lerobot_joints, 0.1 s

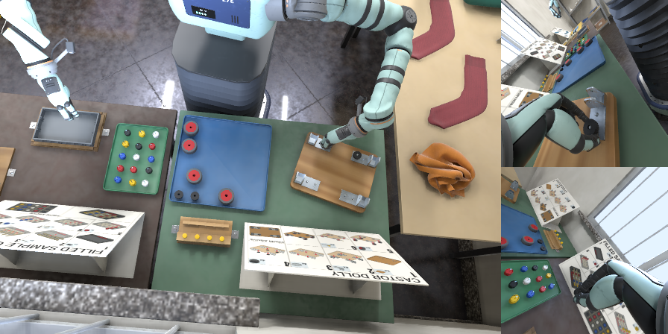R joints 47 104 -43 123 105 -35 13, 469 -299 219, 14 10 -98, 81 57 17, 0, tips 12 34 104, 18 42 105, 4 41 105. L joints -28 66 19 115 118 -70 -40, 296 421 39, -1 0 -100, -56 83 1, 15, tips 13 -20 104, 13 -59 106, 6 -36 61. Torso joints 208. Base. Camera 794 206 1065, -33 -2 -94, -22 97 6
{"right_j1.pos": 47.5, "right_j2.pos": 103.5, "right_j3.pos": -42.6, "right_j4.pos": 123.5, "right_j5.pos": 104.8, "right_j6.pos": -35.4, "right_j7.pos": 12.9, "right_grip.pos": 0, "right_thumb_x.pos": 12.4, "right_thumb_y.pos": 33.9, "right_thumb_z.pos": 104.4, "right_index_x.pos": 17.8, "right_index_y.pos": 41.8, "right_index_z.pos": 105.4, "right_middle_x.pos": 3.5, "right_middle_y.pos": 41.0, "right_middle_z.pos": 104.9, "left_j1.pos": -27.6, "left_j2.pos": 66.4, "left_j3.pos": 19.4, "left_j4.pos": 114.7, "left_j5.pos": 118.5, "left_j6.pos": -69.6, "left_j7.pos": -40.4, "left_grip.pos": 18, "left_thumb_x.pos": 13.1, "left_thumb_y.pos": -20.2, "left_thumb_z.pos": 104.4, "left_index_x.pos": 12.6, "left_index_y.pos": -58.7, "left_index_z.pos": 105.5, "left_middle_x.pos": 5.5, "left_middle_y.pos": -36.0, "left_middle_z.pos": 60.8, "t1.pos": 208.2, "forward.pos": 0.0, "left.pos": 0.0, "turn_left.pos": 0.0}

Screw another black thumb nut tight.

{"right_j1.pos": 47.5, "right_j2.pos": 103.3, "right_j3.pos": -42.7, "right_j4.pos": 123.4, "right_j5.pos": 104.5, "right_j6.pos": -35.5, "right_j7.pos": 13.1, "right_grip.pos": 0, "right_thumb_x.pos": 12.8, "right_thumb_y.pos": 37.7, "right_thumb_z.pos": 103.2, "right_index_x.pos": 17.5, "right_index_y.pos": 39.2, "right_index_z.pos": 104.8, "right_middle_x.pos": 3.6, "right_middle_y.pos": 40.4, "right_middle_z.pos": 104.6, "left_j1.pos": -33.8, "left_j2.pos": 62.3, "left_j3.pos": 22.2, "left_j4.pos": 122.1, "left_j5.pos": 99.2, "left_j6.pos": -56.8, "left_j7.pos": -17.9, "left_grip.pos": 10, "left_thumb_x.pos": 13.1, "left_thumb_y.pos": -24.7, "left_thumb_z.pos": 103.9, "left_index_x.pos": 13.1, "left_index_y.pos": -54.3, "left_index_z.pos": 105.0, "left_middle_x.pos": 5.5, "left_middle_y.pos": -36.3, "left_middle_z.pos": 61.2, "t1.pos": 209.2, "forward.pos": -0.1, "left.pos": 0.1, "turn_left.pos": 0.0}
